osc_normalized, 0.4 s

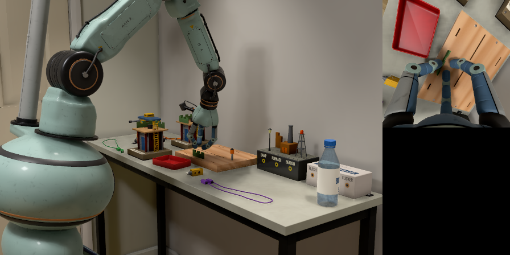R 442 114 757, 0 35 -94, 100 2 1, 18, tips 0 -18 146, 14 9 146, -14 9 146. Camera -487 -1235 1121, 54 82 -18, 83 -55 -1

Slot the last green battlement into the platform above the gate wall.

[-0.004, -0.002, -0.137, 0.000, 0.000, 0.000, 0.86, 0.000, 0.030, 0.000, -0.014, -0.012, -0.001, 0.026, -0.015, 0.001]
